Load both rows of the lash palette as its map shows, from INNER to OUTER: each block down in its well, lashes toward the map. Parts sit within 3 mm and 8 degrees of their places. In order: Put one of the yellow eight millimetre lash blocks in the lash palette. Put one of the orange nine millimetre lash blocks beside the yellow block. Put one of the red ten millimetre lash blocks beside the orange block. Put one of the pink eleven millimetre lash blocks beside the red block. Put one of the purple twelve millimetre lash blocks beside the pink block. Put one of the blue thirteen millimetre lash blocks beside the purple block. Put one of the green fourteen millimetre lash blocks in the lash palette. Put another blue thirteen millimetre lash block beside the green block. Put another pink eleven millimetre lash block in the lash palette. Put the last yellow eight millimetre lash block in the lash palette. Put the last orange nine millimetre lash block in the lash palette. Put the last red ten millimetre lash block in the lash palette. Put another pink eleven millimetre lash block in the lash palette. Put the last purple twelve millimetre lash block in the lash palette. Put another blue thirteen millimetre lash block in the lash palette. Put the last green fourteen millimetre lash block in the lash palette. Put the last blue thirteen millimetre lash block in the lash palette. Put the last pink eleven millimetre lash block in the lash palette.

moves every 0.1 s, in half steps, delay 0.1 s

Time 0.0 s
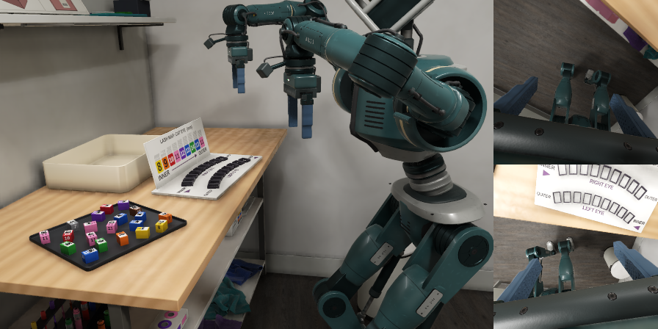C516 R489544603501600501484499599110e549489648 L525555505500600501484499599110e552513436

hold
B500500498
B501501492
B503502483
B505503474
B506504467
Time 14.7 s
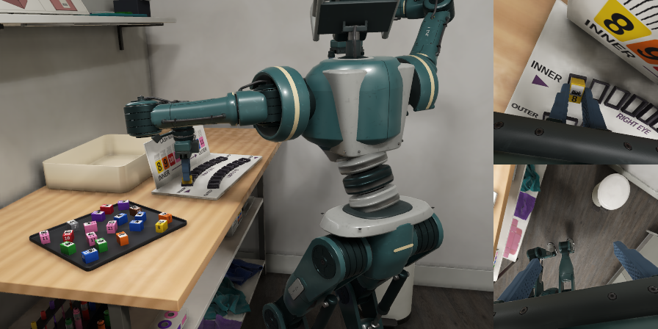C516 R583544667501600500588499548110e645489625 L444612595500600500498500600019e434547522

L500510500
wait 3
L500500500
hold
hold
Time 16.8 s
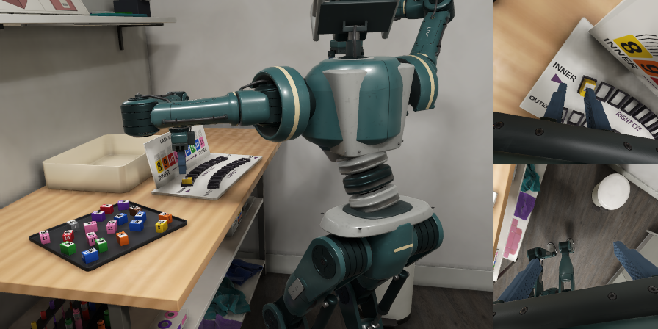C516 R583544667501600500588499548110e645489625 L442603587500600500483500599031e434544514

L467500377500422500500
L467500375498418500500
L468502373498416500500
L468500373500416500500e570488393
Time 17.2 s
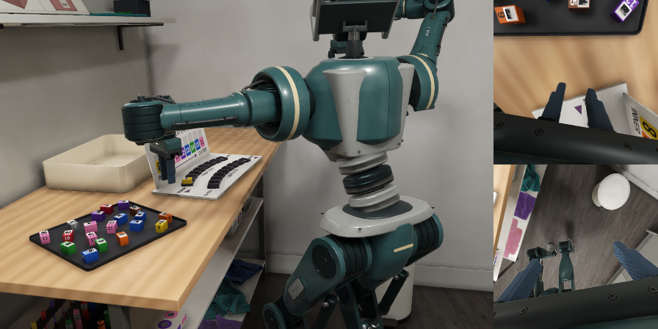C516 R583544667501600500588499548110e645489625 L435602561500600500432500574031e442542489

L468500373500416500500e578490401
L465500375500416498500e579492416
L466502373499414498500e578492430
L466504373498416500500e575494441
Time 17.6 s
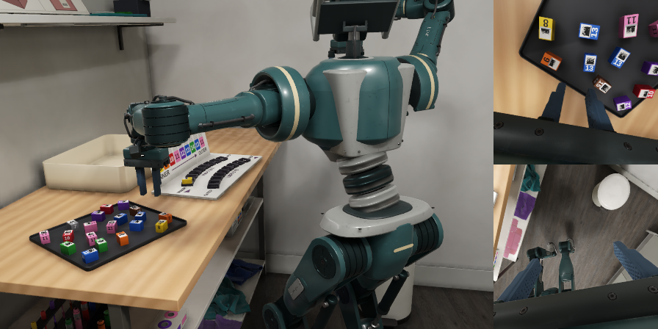C516 R583544667501600500588499548110e645489625 L427602534500600501402500520031e458539468

L467510375498416500500
L467514384500422500500
L472520399498432500500
L479518421498448500500e528502486
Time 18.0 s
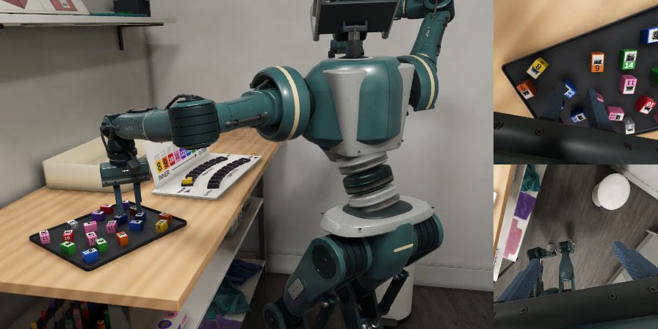C516 R583544667501600500588499548110e645489625 L421605508500600501408501462031e473538457

L488514454498470500500
L494508480500486502500
L497502493
hold
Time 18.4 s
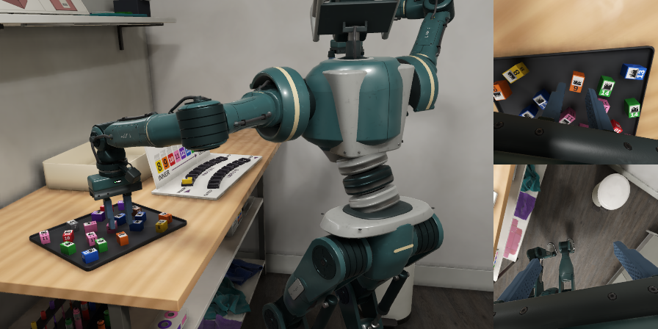C516 R583544667501600500588499548110e645489625 L418607499500600500418500443031e477538455

hold
hold
L500516502
L500530502
L500532500
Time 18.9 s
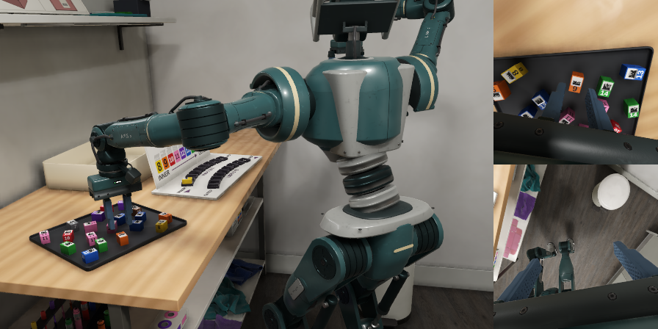C516 R583544667501600500588499548110e645489625 L418608499500600500417500444031e477538455

L500528500
L500520500
L500514500
hold
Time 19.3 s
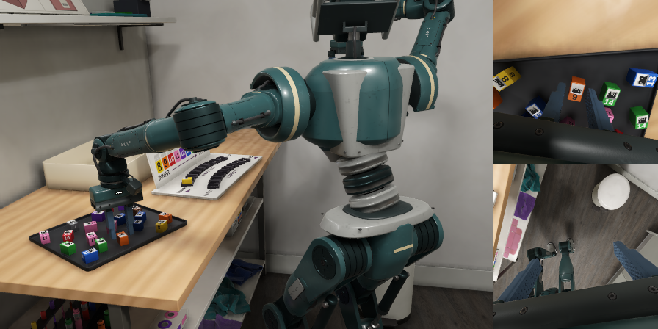C516 R583544667501600500588499548110e645489625 L418614499500600500417500444031e476539456

hold
hold
L500500500500498500485
hold
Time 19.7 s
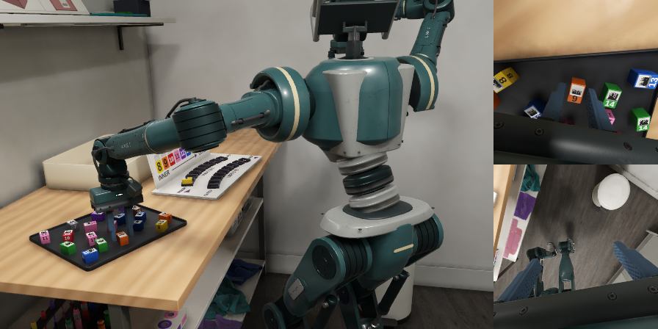C516 R583544667501600500588499548110e645489625 L418615499500600500417500444031e476539456

L500502500500500500500
hold
hold
hold
L500496500500500500496
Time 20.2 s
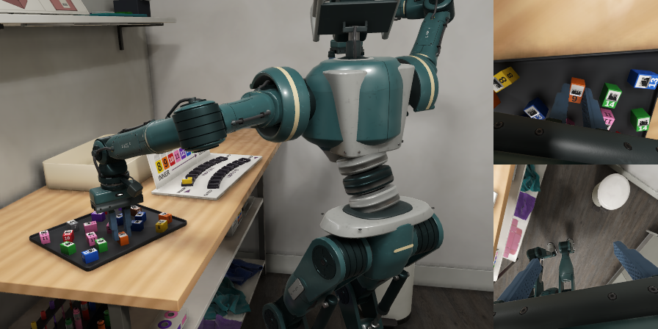C516 R583544667501600500588499548110e645489625 L418615499500600500418500443020e476539456

L500488500
L502470500
L501456502500502500500e509498496
L503450513500510500500e505500497
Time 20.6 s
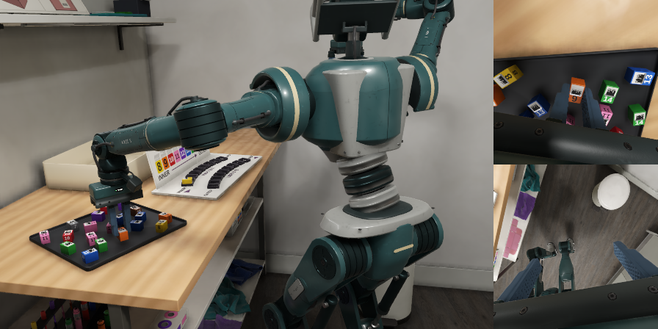C516 R583544667501600500588499548110e645489625 L418611499500600500418500443019e476538455

L507454530500520498500
L515468561500540500500
L522484589500560500500
L527494613500576500500e440506535
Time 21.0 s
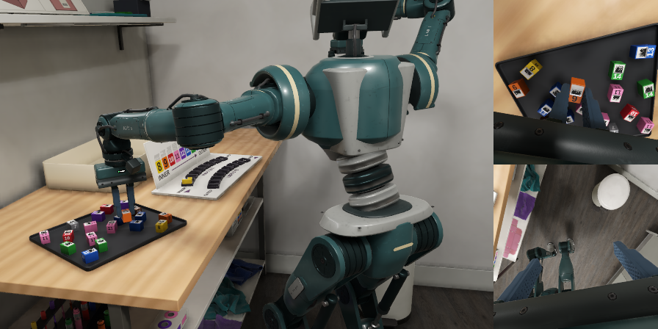C516 R583544667501600500588499548110e645488625 L421603509500600500407500462019e475537456

L531498624500582500500e430512545
L532500627500584500500e423514556
L530498626500584500500
L530500626500584500500
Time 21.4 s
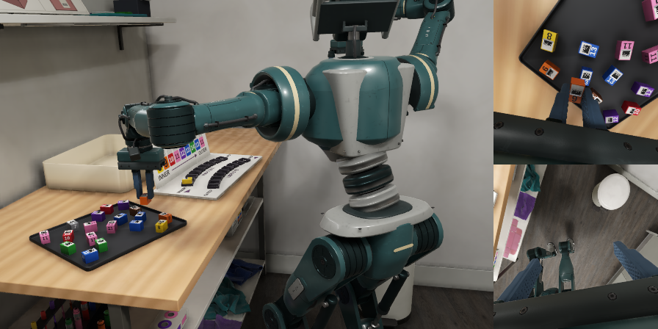C516 R583544667501600500588499548110e645489625 L427602535500600499402500522019e461539465

L530500626502584500500
L530500626502584499500
L532500627500584498500
L532500627500586500500
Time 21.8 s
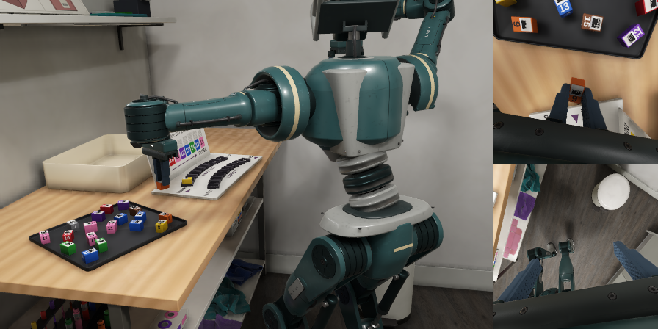C516 R583544667501600500588499548110e645488625 L434602562500600500433501574019e445541484

L530500628502584500500
L530504626502578500500
L529508624502568500500e477508624
L527512607502550500500
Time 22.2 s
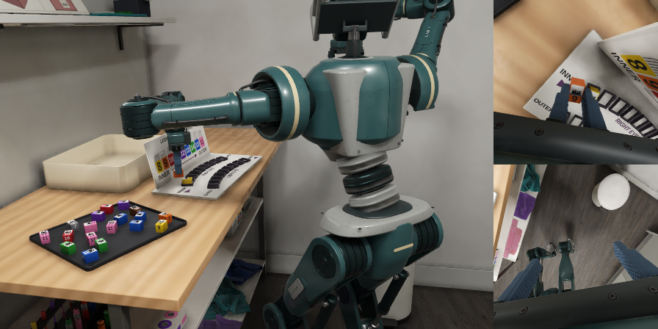C516 R583544667501600500588499548110e645488625 L441603588500600499486501599019e435545511

L521514587502530500500
L514512555500514500500
L506506528
L502502509
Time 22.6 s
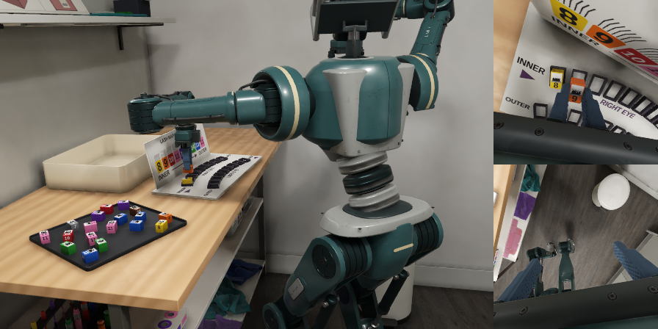C516 R583544667501600500588499548110e645488625 L444605604500600499507501600019e434546530

hold
L500500500
hold
L500502500
L500512498
L499522496
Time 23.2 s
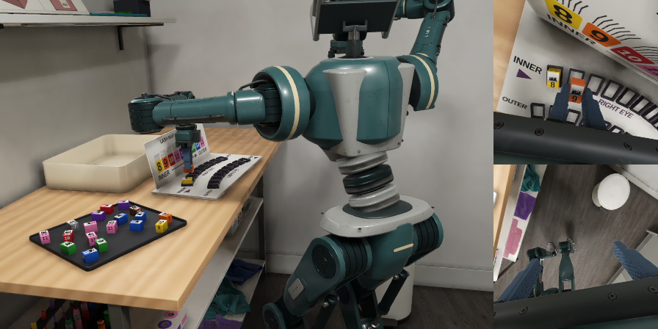C516 R583544667501600500588499548110e645488625 L445606605500600500506500600019e434546531

L499526498
L498524500
L500522500
L500518500
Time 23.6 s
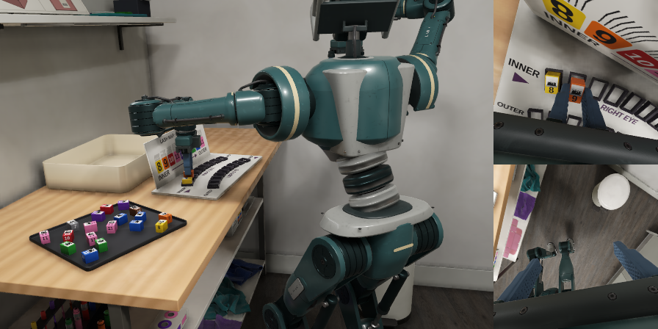C516 R583544667501600500588499548110e645488625 L444610605500600500506500600019e434548531

L500512500502500500500
L500508500
hold
hold
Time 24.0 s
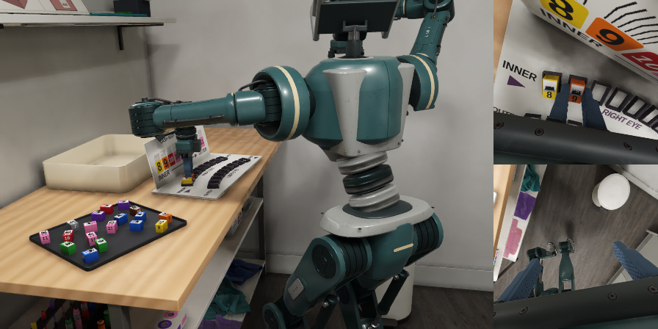C516 R583544667501600500588499548110e645488625 L444613605500600500506500600019e434549531

hold
L500504500500500500510
L500504500500500500506
hold
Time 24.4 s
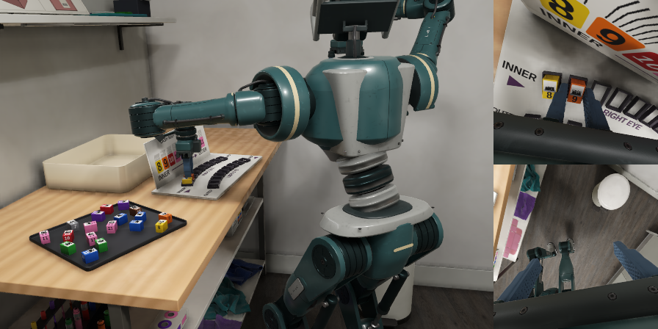C516 R583544667501600500588499548110e645488625 L444614605500600500506500600029e434549531

hold
L500496500
L500492500
L500478500
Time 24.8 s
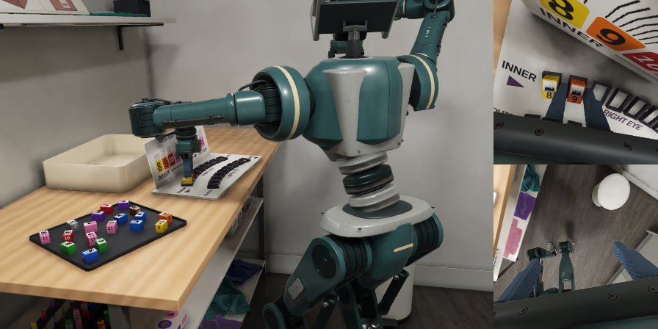C516 R583544667501600500588499548110e645488625 L444613605500600500506500600025e434549531

L499462498500502500500
L496450489500514500500
L493446476498530500500
L485448458500554500506
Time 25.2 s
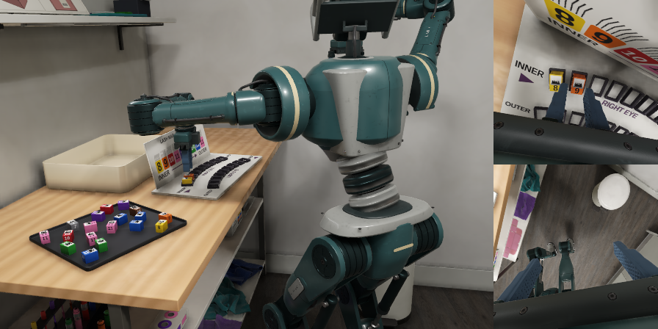C516 R583544667501600500588499548110e645488625 L444605603500600500513500599025e434547529

L477458439500578500500e500480438
L470466425500594500500e504480423
L465472420500602500500
L457476418500606500500
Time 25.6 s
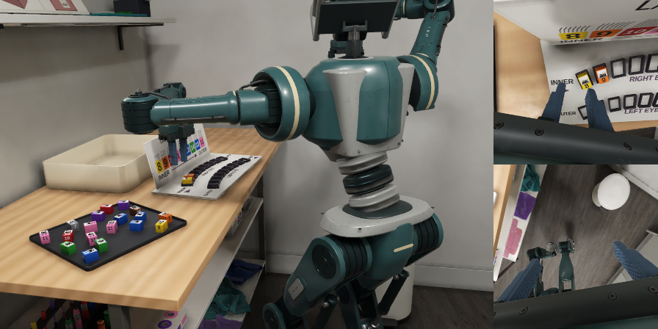C516 R583544667501600500588499548110e645489625 L439596590500600501565500576031e434543517

L453480419498608500500
L448488422498610500500
L444494423500610500500
L439500428500608500500
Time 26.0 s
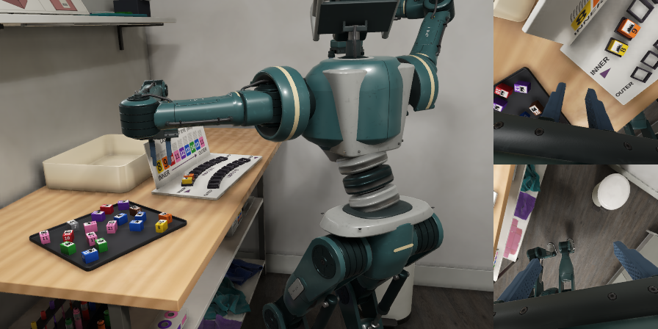C516 R583544667501600500588499548110e645489625 L428593573500600500600500507031e437542500

L434506431500608502500
L431514437500608502500
L428518440500608500500
L426528446500608500500
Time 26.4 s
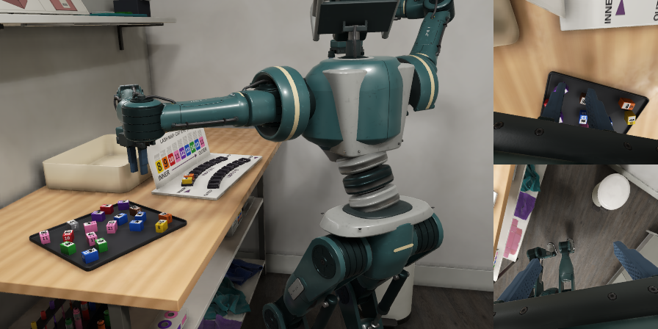C516 R583544667501600500588499548110e645489625 L414594559500600500576500435031e442541490

L423538451502608500500
L429544459501600502500
L440546468501586502500
L458540478500562502500
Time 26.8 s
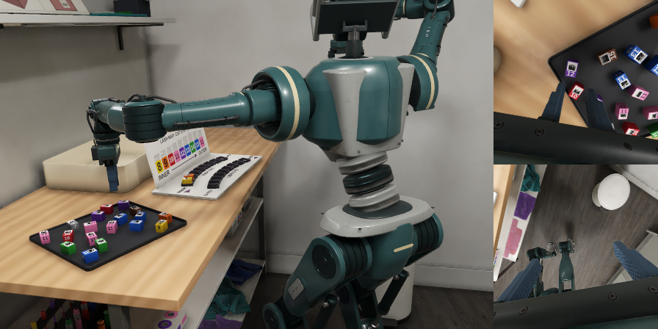C516 R583544667501600500588499548110e645489625 L399602549500600500513500401031e443541488

L476526488500536502500
L489512495500516500500
L496504499500506500500
L500500500
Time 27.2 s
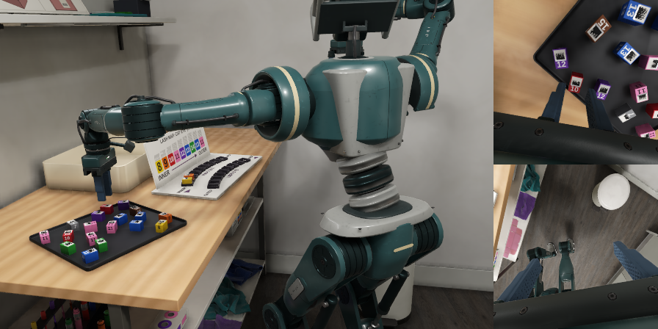C516 R583544667501600500588499548110e645489625 L394607546500600500489500401031e442542489

hold
hold
L500514502
L500528502
L502532500
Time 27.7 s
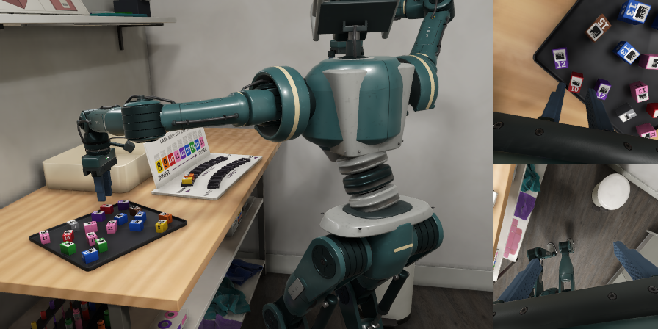C516 R583544667501600500588499548110e645489625 L394608546500600500488500401031e442542490

L502528500
L500522500
L500514500
L500506500
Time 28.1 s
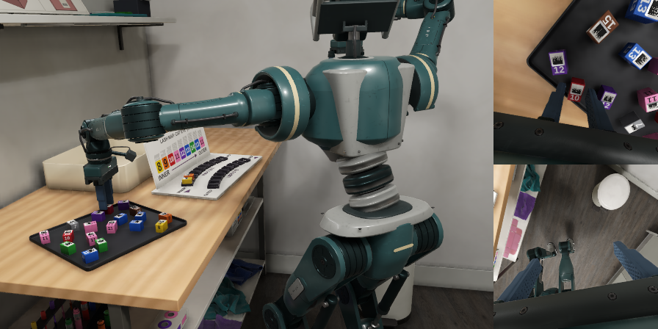C516 R583544667501600500588499548110e645489625 L394614546500600500488500401031e441542491

hold
L500500500
L500500500500500500485
hold
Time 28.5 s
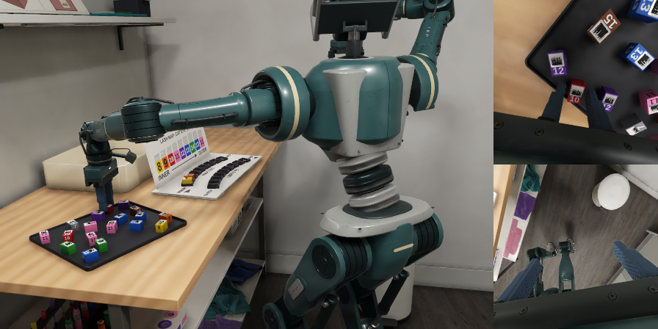C516 R583544667501600500588499548110e645489625 L394615546500600500488500401031e441542491

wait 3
L500500500500500500496
hold
hold
L500496500
L500488500
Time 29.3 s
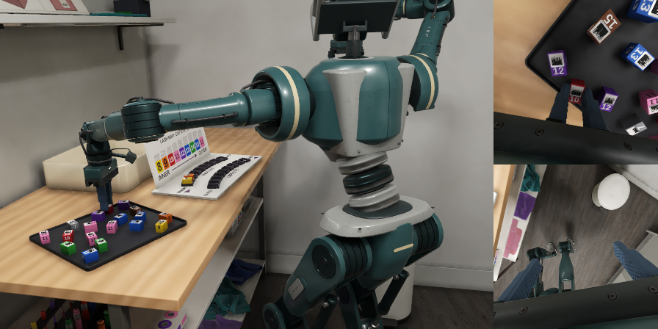C516 R583544667501600500588499548110e645489625 L394615546500600500488500401019e441542491

L500470500
L502454500500498500500
L509446504500488500500
L521444509500476500500
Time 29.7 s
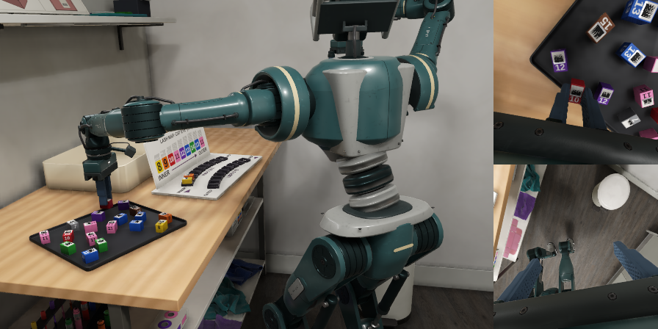C516 R583544667501600500588499548110e645489625 L394609546500600500489500401019e442542490

L541450518500454500500
L559460528498434500500
L573468538499418498500
L578472545500408498500
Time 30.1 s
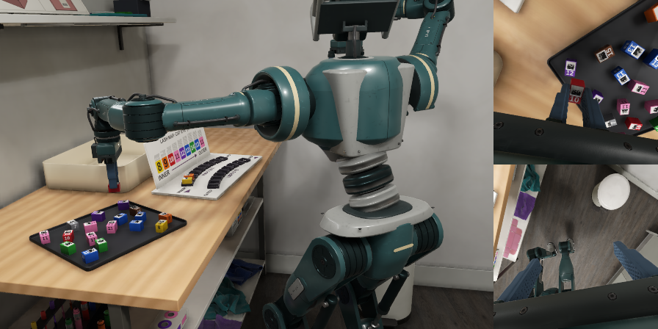C516 R583544667501600500588499548110e645489625 L402599550499600500520500402019e443541487

L578476551500404500500
L577480557498402500500
L573484564500402498500
L570490570500402498500
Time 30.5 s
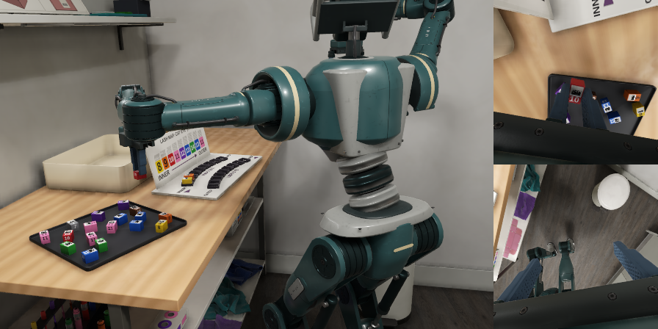C516 R583544667501600500588499548110e645489625 L419593561499600500577500437019e442541489

L565496575500402498500
L560502580500402500500e474508570
L551506582500404500500e475508580
L546510587500404500500e478506585
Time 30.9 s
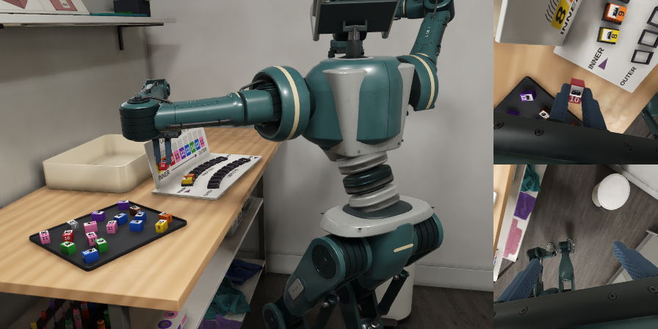C516 R583544667501600500588499548110e645488625 L433592576500600500600500502019e437543502

L539516589500402500500
L532520592500402500500
L526532590502402500500
L520538589502406500500
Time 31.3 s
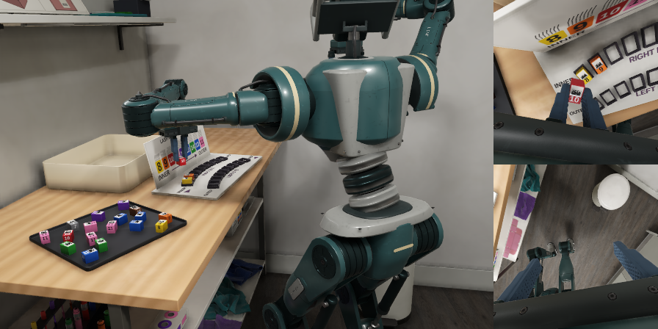C516 R583544667501600500588499548110e645489625 L441595595500600499575501566019e434545521

L515540577502418500500
L510536562502434500500
L505526540502456500500
L501514521500478500500
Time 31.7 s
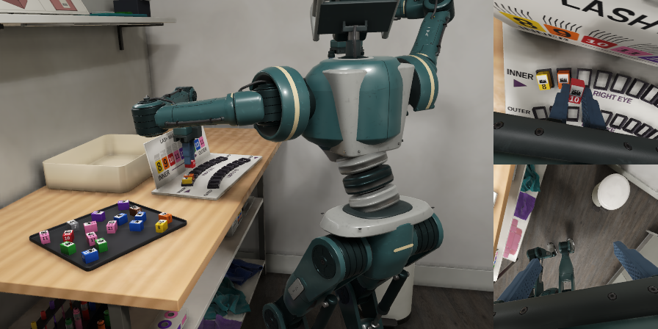C516 R583544667501600500588499548110e645489625 L445604611500600500525500597019e435550537

L500506508500492500500
hold
hold
hold
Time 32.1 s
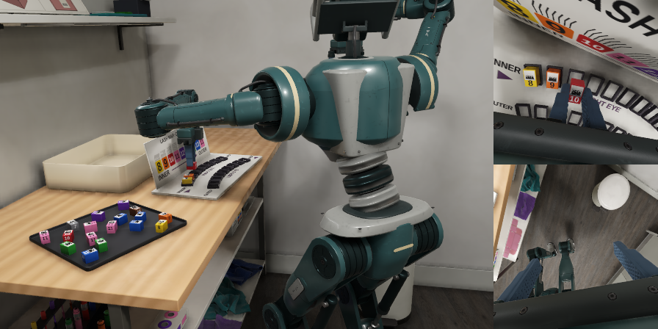C516 R583544667501600500588499548110e645489625 L445606614500600500515500599019e435551540

L499510498
L497520495
L497526495
L499524498
L500520500
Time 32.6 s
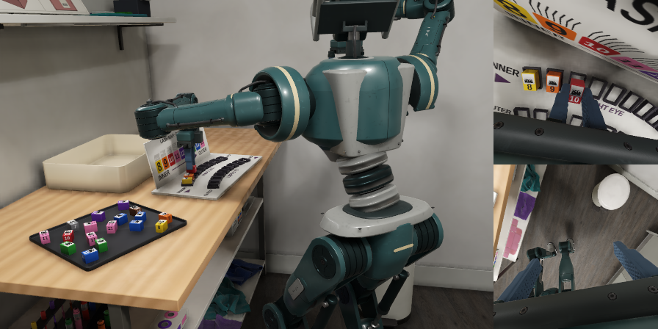C516 R583544667501600500588499548110e645489625 L445609614500600500515500599019e435552539

L501516502
L500512500
L500510500
hold
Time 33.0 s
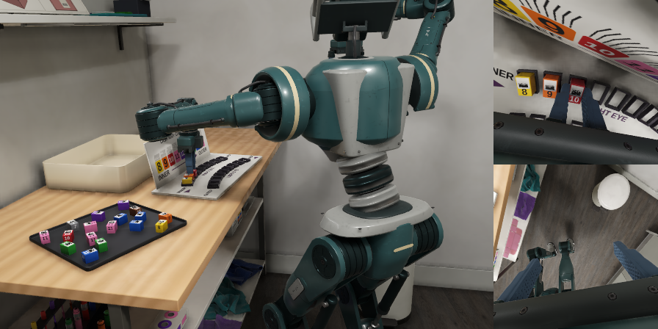C516 R583544667501600500588499548110e645489625 L445613614500600500515500599019e436554540

hold
hold
L500500500500500500510
L500500500500500500506
hold
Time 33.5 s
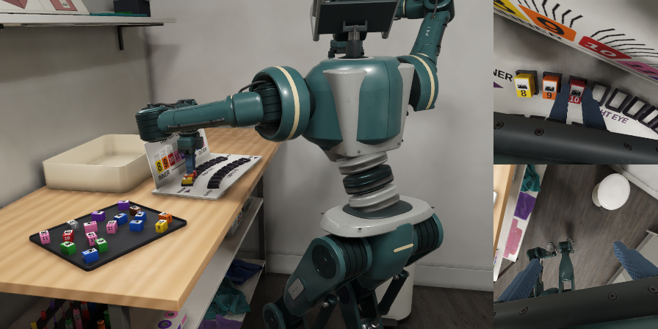C516 R583544667501600500588499548110e645489625 L445613614500600500515500599020e436554540

hold
L500498500
L500492500e499490498
L500480498
L499464496
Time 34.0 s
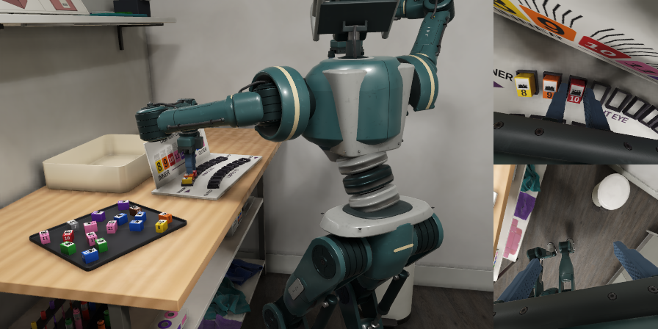C516 R583544667501600500588499548110e645488625 L445613614500600500515500599025e436553540

L497456485
L494456466
L486468435500500500506
L476482408
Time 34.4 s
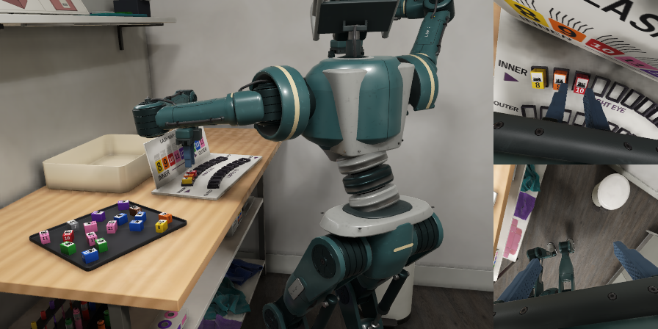C516 R583544667501600500588499548110e645488625 L444604610500600500515500599025e435550536

L469496388500498498500
L464500379500494498500
L459500377498486500500
L456500381498480500500
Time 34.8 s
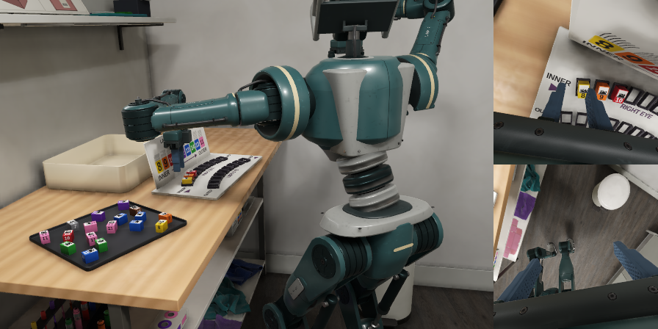C516 R583544667501600500588499548110e645488625 L438602588500600501513499599031e434547513

L449502382498476500500
L445502384500474500500
L440500386500472500500e545476412
L436500389500472500500e546484426
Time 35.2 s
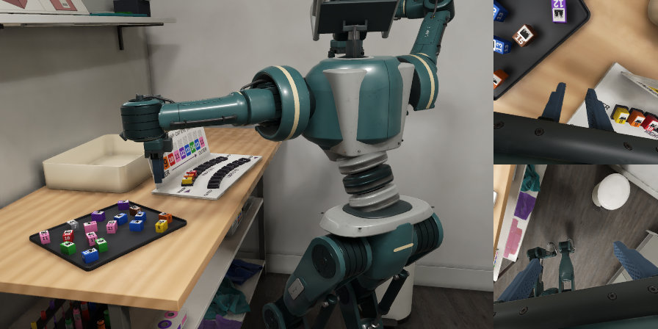C516 R583544667501600500588499548110e645488625 L427602563500600500496500600031e442541489

L430500393500472500500
L426502395498472500500
L423506398498472500500
L420512401500472500500
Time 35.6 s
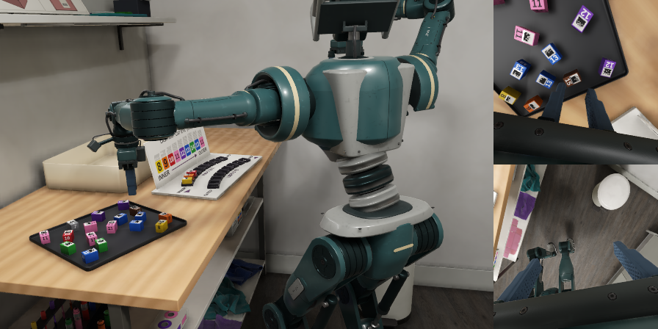C516 R583544667501600500588499548110e645489625 L413602540500600500476500597031e451537476

L422518410500474500500
L431522426500478500500
L450520449500484502500
L471514473500492502500
